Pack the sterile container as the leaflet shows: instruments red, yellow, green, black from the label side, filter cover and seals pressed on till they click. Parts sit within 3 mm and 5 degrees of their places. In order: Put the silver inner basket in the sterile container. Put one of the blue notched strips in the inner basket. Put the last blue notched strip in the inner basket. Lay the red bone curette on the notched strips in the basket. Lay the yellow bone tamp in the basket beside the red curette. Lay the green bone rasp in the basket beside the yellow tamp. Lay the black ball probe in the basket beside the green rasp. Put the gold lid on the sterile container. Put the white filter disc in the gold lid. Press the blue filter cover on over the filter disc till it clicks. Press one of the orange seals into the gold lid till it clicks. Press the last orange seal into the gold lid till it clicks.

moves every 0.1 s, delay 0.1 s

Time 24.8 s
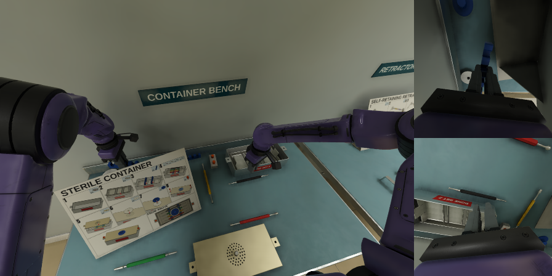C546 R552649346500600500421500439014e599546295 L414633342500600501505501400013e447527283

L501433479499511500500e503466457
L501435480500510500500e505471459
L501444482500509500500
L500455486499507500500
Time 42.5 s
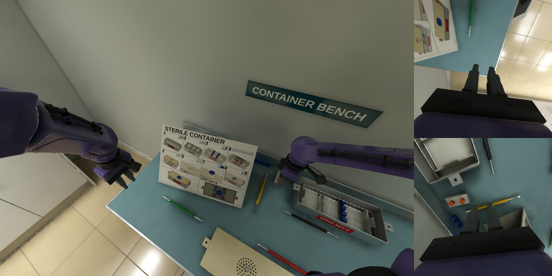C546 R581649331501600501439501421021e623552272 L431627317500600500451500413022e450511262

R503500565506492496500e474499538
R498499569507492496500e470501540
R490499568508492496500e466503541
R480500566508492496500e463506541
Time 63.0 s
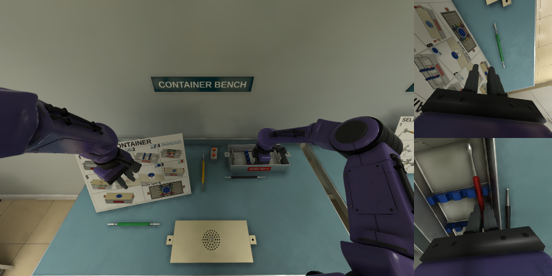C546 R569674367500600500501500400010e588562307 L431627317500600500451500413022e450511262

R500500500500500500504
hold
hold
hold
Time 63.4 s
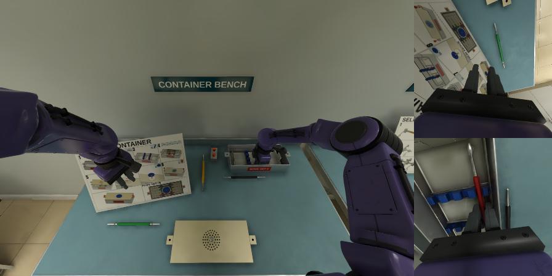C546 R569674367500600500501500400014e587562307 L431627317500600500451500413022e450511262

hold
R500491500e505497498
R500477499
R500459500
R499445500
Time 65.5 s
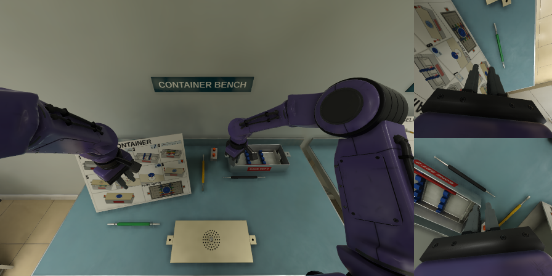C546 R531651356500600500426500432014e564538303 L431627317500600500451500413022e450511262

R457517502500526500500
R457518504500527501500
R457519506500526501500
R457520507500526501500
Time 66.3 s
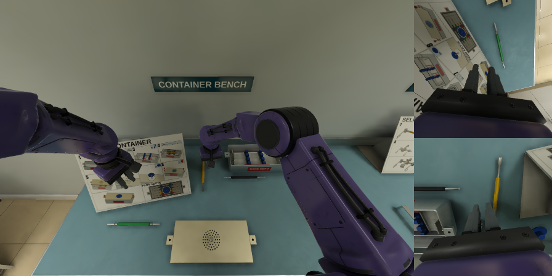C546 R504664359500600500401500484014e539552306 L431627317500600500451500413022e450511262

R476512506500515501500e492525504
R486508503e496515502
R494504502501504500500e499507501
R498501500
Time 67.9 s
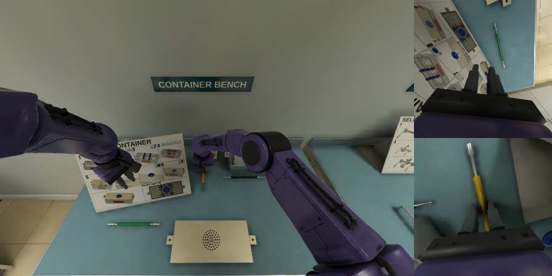C546 R497679361500600500400500501024e536571308 L431627317500600500451500413022e450511262

hold
hold
R500500500500500500476
hold
hold
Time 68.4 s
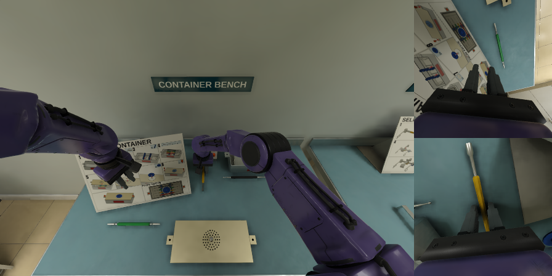C546 R497679361500600500400500501023e536571308 L431627317500600500451500413022e450511262

hold
R501497500
R503486499500498500500
R508472499500496500500
R518461497500490500500
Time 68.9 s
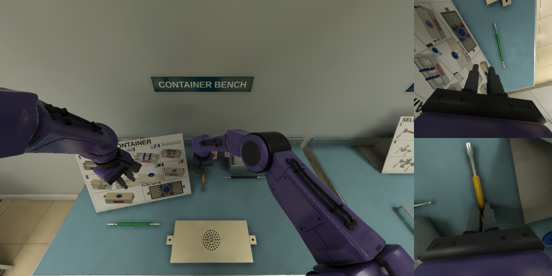C546 R497678361500600500400500501010e536570308 L431627317500600500451500413022e450511262

R528457495500484500500
R536461494499478500500
R540468493499476500500
R542476493499475500500
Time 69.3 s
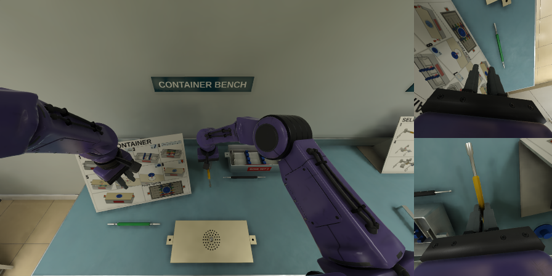C546 R504666360500600501401500486010e542557308 L431627317500600500451500413022e450511262

R542481493499475500500
R542484494500474500500
R542485496500474499500
R541487498500475499500
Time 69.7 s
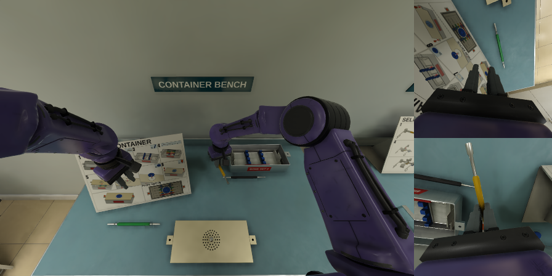C546 R517659358499600500408500460010e554548307 L431627317500600500451500413022e450511262

R541488500500475499500
R540490503500475500500e540496497
R540491504499475500500
R540493507499475500500
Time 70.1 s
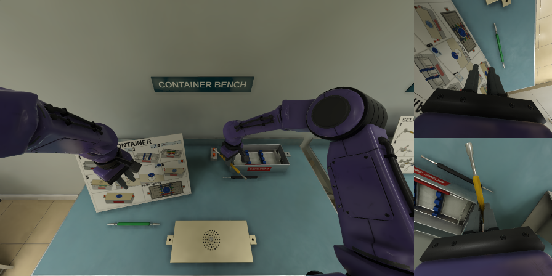C546 R530655358500600501423500436010e566544306 L431627317500600500451500413022e450511262

R540494509500475500500
R539495512500475500500
R538496514500475499500
R538497516500475499500
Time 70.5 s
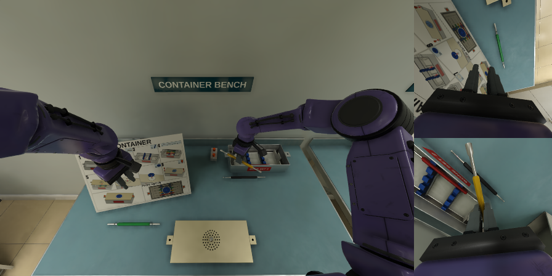C546 R542653360499600500443500418010e577545305 L431627317500600500451500413022e450511262

R538499518500475499500
R538500520500475500500
R538502520500475500500
R537505520500475500500
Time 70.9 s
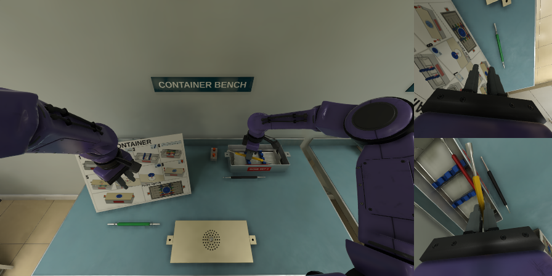C546 R554652366500600500468500405010e585550304 L431627317500600500451500413022e450511262

R534507519501477500500
R529512516501481500500
R522516512501485500500
R513514507e506517502
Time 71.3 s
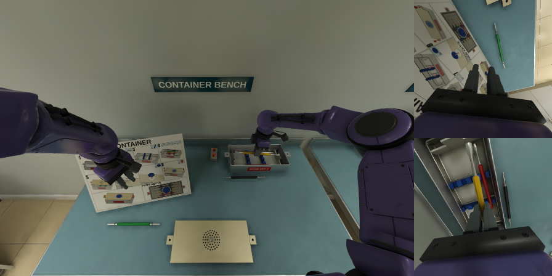C546 R565654372500600500493500400010e590556305 L431627317500600500451500413022e450511262

hold
hold
hold
hold
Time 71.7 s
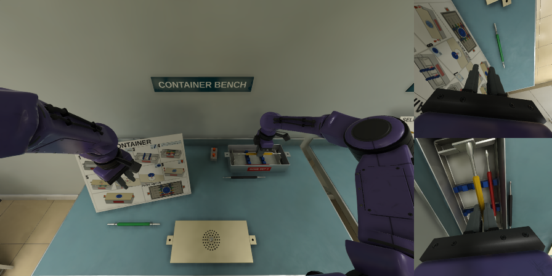C546 R569658374500600500501500400010e592560305 L431627317500600500451500413022e450511262

hold
hold
R500513500
R500526500499500500500
R500536499
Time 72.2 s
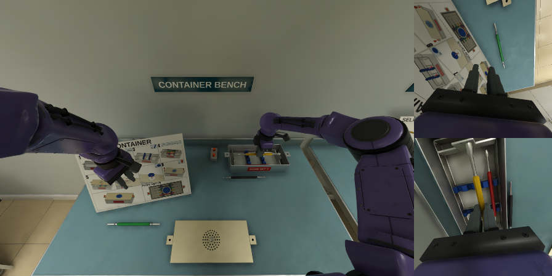C546 R569660374500600500501500400010e592561305 L431627317500600500451500413022e450511262

R500537500
R500532500
R500526500
R500516500
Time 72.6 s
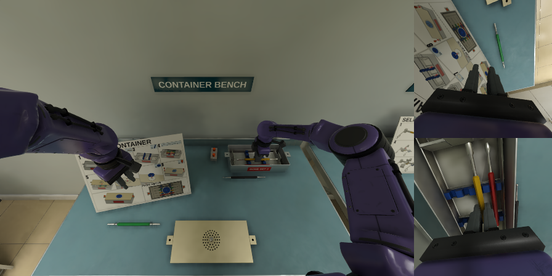C546 R569671374500600499501499400010e589568307 L431627317500600500451500413022e450511262

hold
hold
hold
hold
R500500499500500500510 L490491497
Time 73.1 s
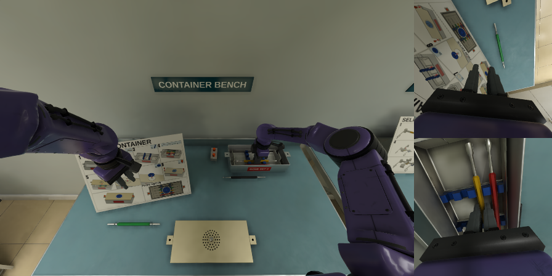C546 R569674374500600499501499400010e588570308 L431627317500600500451500413022e450511262

R500497499500500500504 L480480494
R500485499 L467468491
R500469500 L458460489
R499452499 L453455488
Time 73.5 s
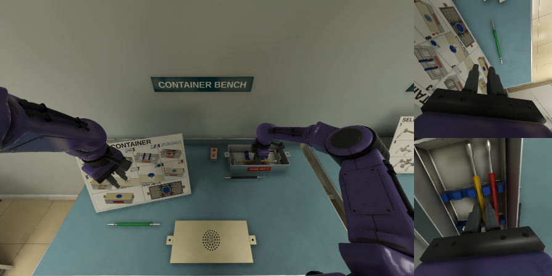C546 R569672374500600499501499400014e588569308 L425621315500600500451500413022e448509258

R498440497e513463487 L453455487e491491476
R493436489e516458483 L459460488e501495484
R488440478 L467468491e509499492
R480454463 L480479495e510500498
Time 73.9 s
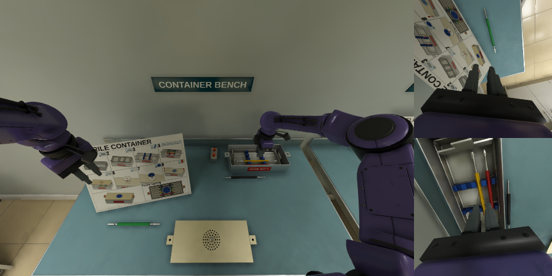C546 R568654372500600500501500400014e592559305 L411607312501600500451501413022e445506251

R474470450 L490489497
R469487442
R468499441
R472510449 L499500500
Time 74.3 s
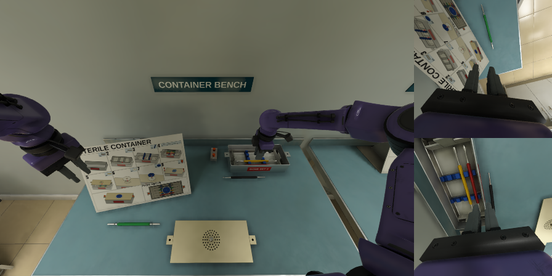C546 R560644358500600500501500400014e596546297 L407603311500600500451500413022e447506250

R480517462
R488516477500500500500
hold
hold
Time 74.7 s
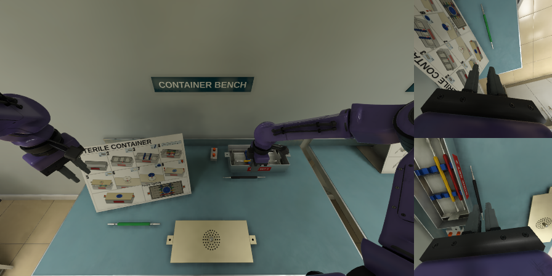C546 R554649346500600500501500400014e596541295 L407603311500600500451500413022e447506250

hold
hold
hold
B500500501
B502500509
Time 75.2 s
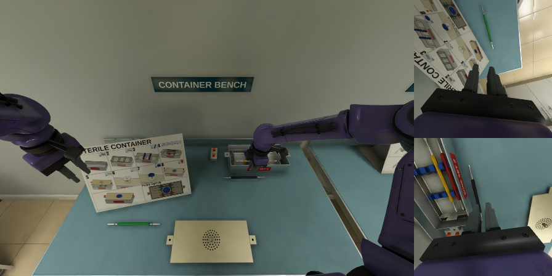C546 R553649345500600500501500400014e595541296 L407603311500600500451500413022e447506250

B506500524
R499500501 B510500542
L497501501 B513501557
R497500502 B515501567
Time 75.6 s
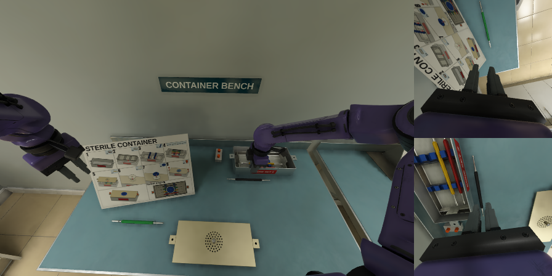C546 R553649346500600500501500400014e594541296 L407603311500600500451500413022e446506251

R497500501 L497501499 B516501570
R498500500500499500500 B516501569
B515501564
B513501553
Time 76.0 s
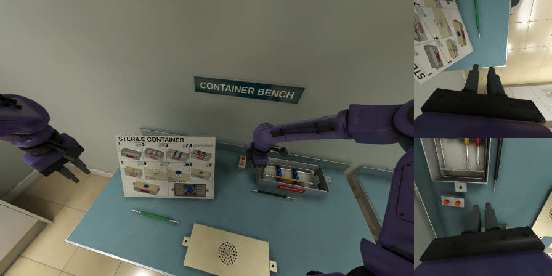C546 R553649346500600500501500400014e595541295 L407603310500600500451500413022e447506250

R501499499500500500500 L501500500 B509500538
B505500521
R502499498 L502499500
R503499498 L503498499
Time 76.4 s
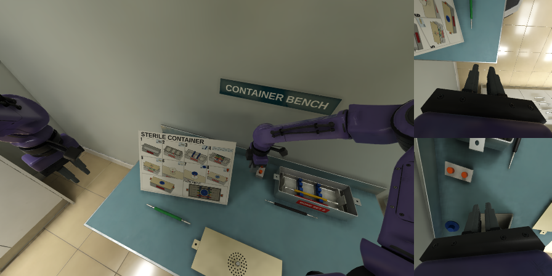C546 R553649345500600500502500400014e595541295 L407604310500600500451500413022e447506249

hold
hold
hold
hold
